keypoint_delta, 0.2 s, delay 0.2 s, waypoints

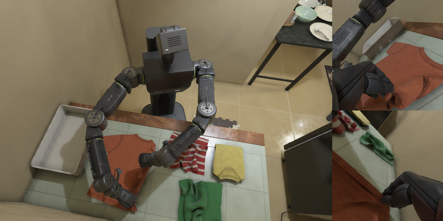R -144 1001 28, 7 99 -13, 87 -12 -48, 0, tips 12 35 105, 18 43 106, 4 36 104, -11 38 102, -23 40 92. L -80 956 208, 0 100 0, 99 1 -12, 0, tips 12 -37 105, 16 -42 105, 1 -41 106, -11 -38 103, -23 -40 92. Base. Camera 1909, 2 89 46, 100 -2 0

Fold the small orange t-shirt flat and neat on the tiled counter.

R495500501502500500502500500t504531483i498480491m500495497r500501500l500501500 L499500500506500499498500501t504474488i501514494m503508496l500500500 B500500500
